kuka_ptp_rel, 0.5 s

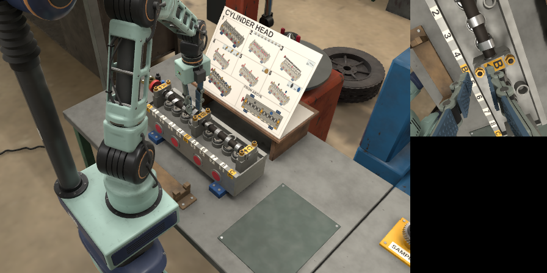R joints -27 14 0 119 0 47 124, 386 179 247, 0 0 -100, 99 -12 0, 26. Torso joints 427. Base. Camera -250 -607 1120, 46 53 -71, 75 -66 0

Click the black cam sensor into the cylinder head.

PTP_REL {A1 0.06, A2 -0.02, A3 -0.01, A4 -0.01, A5 0.03, A6 0.03, A7 -0.10}
SET_base({forward -1.1, left 50.6, turn_left 0.00})
